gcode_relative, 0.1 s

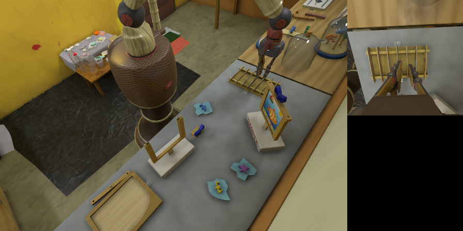R 623 295 882, -1 0 -100, 100 -3 -1, 18. Base. Camera 853 -519 1577, -48 38 -79, 74 66 -13

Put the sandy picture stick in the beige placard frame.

G91 G1 X16.4 Y-1.6 Z-2.1
